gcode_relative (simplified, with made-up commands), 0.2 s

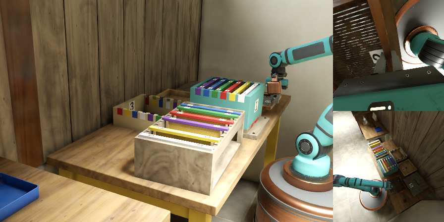R 232 -209 53, -1 1 -100, -92 40 1, 18. Camera 674 1708 609, 7 -94 -32, -100 -9 3

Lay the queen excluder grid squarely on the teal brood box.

G91 G1 X4.5 Y10.8 Z44.2 A0.0 B0.0 C0.0 S0.0
